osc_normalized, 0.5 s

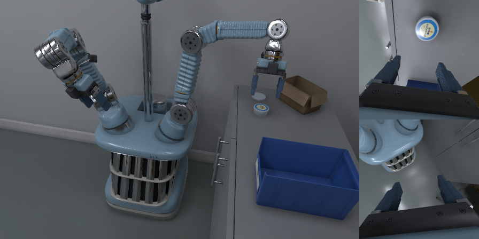R 409 -48 96, -26 36 -90, 36 90 25, 80. L 213 525 114, 34 0 -94, 0 100 0, 80. Camera 1114 349 621, -79 -12 -60, -19 98 4

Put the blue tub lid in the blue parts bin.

[-0.011, 0.144, -0.033, 0.089, 0.078, -0.084, -0.70, -0.087, 0.013, -0.128, 0.000, 0.000, 0.000, -0.70]
